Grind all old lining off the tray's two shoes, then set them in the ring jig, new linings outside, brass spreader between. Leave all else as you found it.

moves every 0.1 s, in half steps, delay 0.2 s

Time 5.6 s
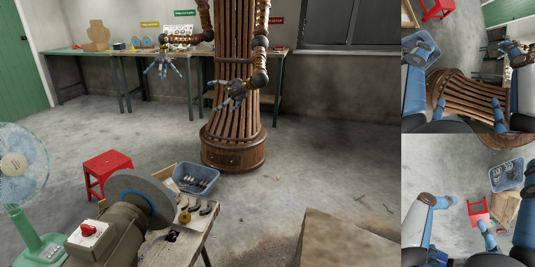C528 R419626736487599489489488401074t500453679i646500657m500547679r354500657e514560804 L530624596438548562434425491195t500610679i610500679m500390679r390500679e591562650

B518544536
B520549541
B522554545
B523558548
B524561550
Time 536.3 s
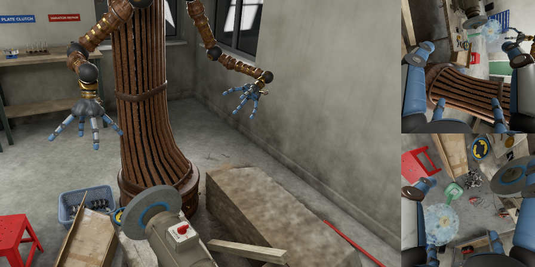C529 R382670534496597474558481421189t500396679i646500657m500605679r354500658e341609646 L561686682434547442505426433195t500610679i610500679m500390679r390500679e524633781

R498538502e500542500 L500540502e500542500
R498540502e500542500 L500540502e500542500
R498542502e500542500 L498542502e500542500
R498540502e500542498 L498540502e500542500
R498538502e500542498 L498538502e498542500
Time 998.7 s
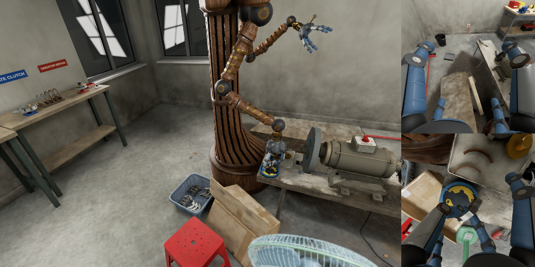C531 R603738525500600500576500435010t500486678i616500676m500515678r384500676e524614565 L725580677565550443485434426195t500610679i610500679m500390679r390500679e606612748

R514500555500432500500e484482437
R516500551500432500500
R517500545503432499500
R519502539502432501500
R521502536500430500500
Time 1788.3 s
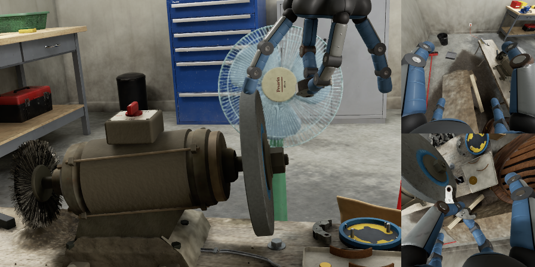C515 R546536445491600501515503401011t500476682i616500677m490507670r385500677e615459524 L499449301423550540497434575195t500610679i610500679m500390679r390500679e632482260

Rt499527484
Rt499527484
Rt499527484
Rt498527484
Rt498527485
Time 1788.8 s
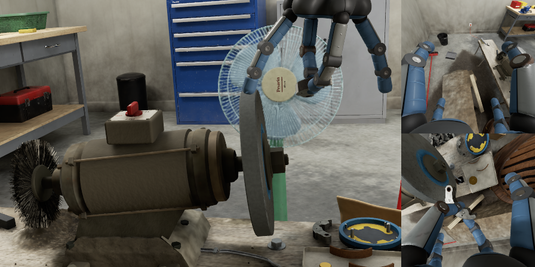C515 R546536445491600501515503401011t500476682i616500677m490507670r385500677e615459524 L499449301423550540497434575195t500610679i610500679m500390679r390500679e632482260

Rt498527485
Rt498527485
Rt498527484
Rt498527484
Rt498527484
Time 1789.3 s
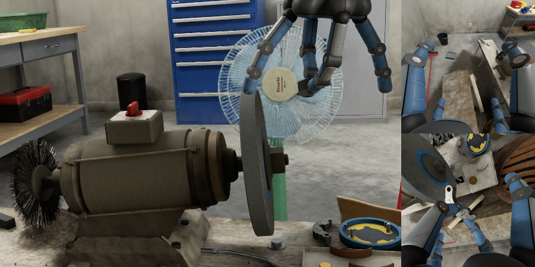C515 R546536445491600501515503401011t500476682i616500677m490507670r385500677e615459524 L499449301423550540497434575195t500610679i610500679m500390679r390500679e632482260

Rt498527484
Rt498527484
Rt498527484
Rt498527484
Rt498527484
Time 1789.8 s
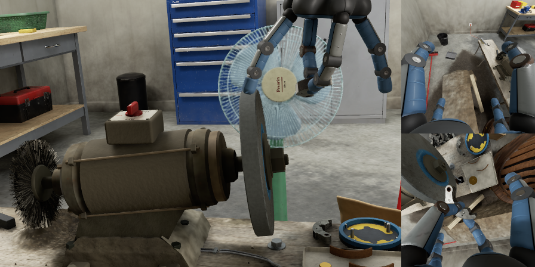C515 R546536445491600501515503401011t500476682i616500677m490507670r385500677e615459524 L499449301423550540497434575195t500610679i610500679m500390679r390500679e632482260

Rt498527484
Rt498527484
Rt498527484
Rt498527484
Rt498527484
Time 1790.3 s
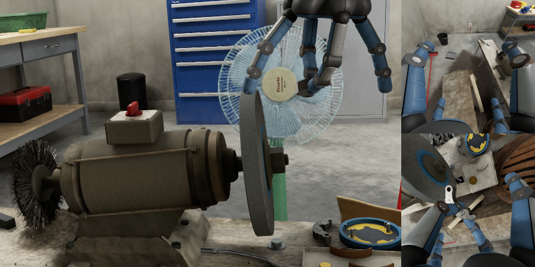C515 R546536445491600501515503401011t500476682i616500677m490507670r385500677e615459524 L499449301423550540497434575195t500610679i610500679m500390679r390500679e632482260

Rt498527484
Rt498527484
Rt498527484
Rt498527484
Rt498527484
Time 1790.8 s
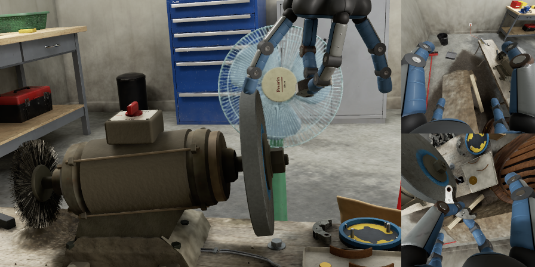C515 R546536445491600501515503401011t500476682i616500677m490507670r385500677e615459524 L499449301423550540497434575195t500610679i610500679m500390679r390500679e632482260

Rt498527484
Rt498527484
Rt498527484
Rt498527484
Rt498527484
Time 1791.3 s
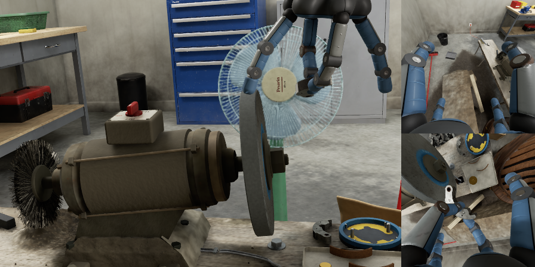C515 R546536445491600501515503401011t500476682i616500677m490507670r385500677e615459524 L499449301423550540497434575195t500610679i610500679m500390679r390500679e632482260

Rt498527484
Rt498527484
Rt498527484
Rt498527484
Rt498527484
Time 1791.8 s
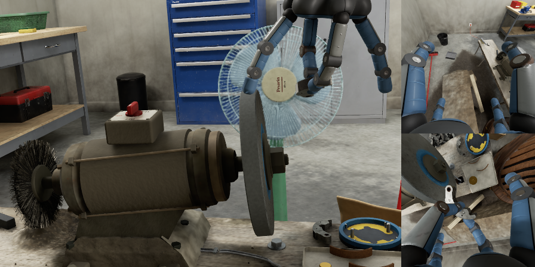C515 R546536445491600501515503401011t500476682i616500677m490507670r385500677e615459524 L499449301423550540497434575195t500610679i610500679m500390679r390500679e632482260

R477498501504510496500t498527484
R435490505511530483500t498527484
R401486506515544473500t498527484
R390486517516544471500t498527484e397558425
R392490536513538474500t498527484e402524452
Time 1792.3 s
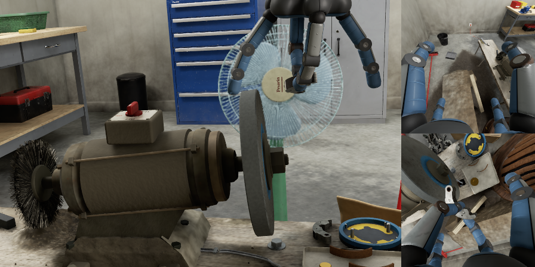C515 R532533447506599509493509401011t500476682i616500677m490507670r385500677e603469514 L499449301423550540496434575195t500610679i610500679m500390679r390500679e632482260

R407498558504522482500t498527484e421470513
R421506577494506492500t498527484e445426564
R426506590490498496500t498527484e469426565
R428506591489498497500t498527484e483450542
R426508590487498496500t498527484
